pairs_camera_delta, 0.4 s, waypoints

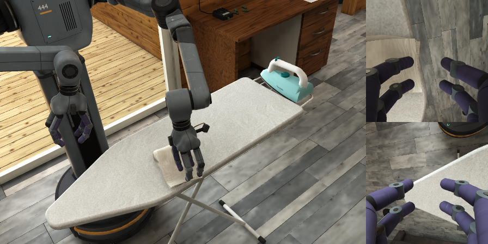R -392 52 1235, -15 84 52, 85 -16 50, 44, tips 22 -31 176, 22 32 176, -22 32 176, -22 -32 176. L 23 166 1239, 15 85 50, 39 41 -82, 44, tips 22 32 176, 22 -32 176, -22 -32 176, -22 32 175. Camera 1865, -8 -77 -63

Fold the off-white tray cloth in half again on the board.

R: position x=+0 y=+0 z=+0 grip=+1 thumb thumb_x=+0 thumb_y=-1 thumb_z=+0 index index_x=+0 index_y=+1 index_z=+0 middle middle_x=+0 middle_y=+0 middle_z=+0 ring ring_x=+0 ring_y=+0 ring_z=+0 | L: position x=-34 y=-88 z=+3 rotation rx=-0.3 ry=-2.5 rz=-2.1 grip=+1 thumb thumb_x=+0 thumb_y=+1 thumb_z=+0 index index_x=+0 index_y=-1 index_z=+0 middle middle_x=+0 middle_y=+0 middle_z=+0 ring ring_x=+0 ring_y=+0 ring_z=+0
